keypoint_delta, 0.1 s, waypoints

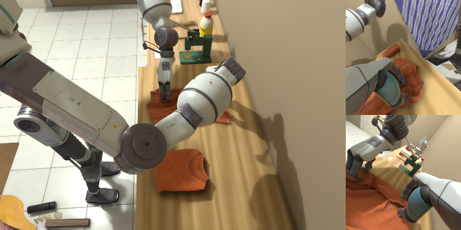R 169 838 772, 0 100 1, -8 -1 100, 30, tips 21 33 153, 30 83 154, 5 83 154. L -39 897 813, 1 100 -9, -7 9 99, 28, tips 21 -33 153, 30 -80 154, 6 -83 154. Base. Camera 922, 0 80 60, 100 0 0

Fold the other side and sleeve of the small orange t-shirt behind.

R501500500t500500500i500500500m500499500 L500501502498501516500499487t500508500i500492500m500492501 B500500500
